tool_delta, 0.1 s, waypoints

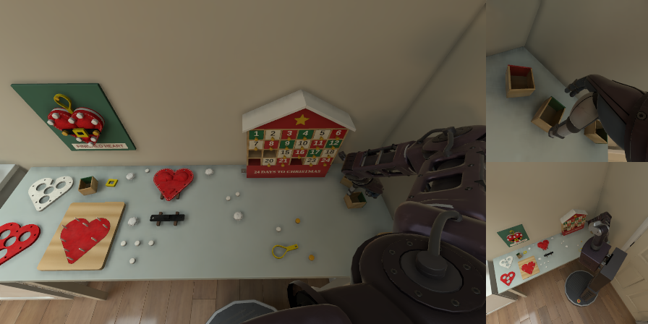R 412 662 388, 1 100 0, 100 -1 8, 70, tips 12 -2 105, 20 80 106, 5 81 105, -8 33 55, -18 33 50. Base. Head -26 52. Camera 1521, 0 79 62, 100 0 0

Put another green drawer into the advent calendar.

R500500530500500499501i500501500m500500500l500500499 B500500500 E501500
